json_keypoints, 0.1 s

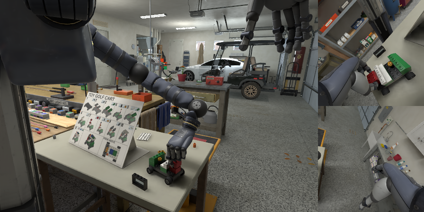R 442 -316 484, 0 0 -100, 100 0 0, 96, tips 15 -12 123, 21 106 124, 4 106 125, -13 107 122, -28 104 102. L 395 -45 76, 0 0 -100, 93 36 0, 15, tips 17 -24 124, 15 -64 125, 6 -45 63, -10 -43 56, -22 -42 51. Base. Camera 83 -595 458, 39 89 -25, 92 -40 1
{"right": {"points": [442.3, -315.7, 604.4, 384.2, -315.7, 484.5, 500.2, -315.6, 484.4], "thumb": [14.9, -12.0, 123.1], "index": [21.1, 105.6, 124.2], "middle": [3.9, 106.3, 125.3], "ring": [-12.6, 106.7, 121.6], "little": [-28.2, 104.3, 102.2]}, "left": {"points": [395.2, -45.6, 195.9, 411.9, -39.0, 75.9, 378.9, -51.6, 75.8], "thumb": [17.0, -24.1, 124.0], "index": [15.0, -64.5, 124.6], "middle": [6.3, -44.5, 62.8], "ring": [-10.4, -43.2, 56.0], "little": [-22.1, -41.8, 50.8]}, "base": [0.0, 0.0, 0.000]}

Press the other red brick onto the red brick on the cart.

{"right": {"points": [442.2, -315.7, 604.4, 384.2, -315.6, 484.4, 500.2, -315.6, 484.4]}, "left": {"points": [394.5, -44.5, 197.8, 404.3, -40.6, 77.8, 385.2, -47.9, 77.7], "thumb": [18.0, -49.9, 116.0], "index": [19.0, -40.9, 115.8], "middle": [6.3, -44.6, 62.9], "ring": [-10.6, -43.5, 55.8], "little": [-21.6, -41.3, 51.1]}}
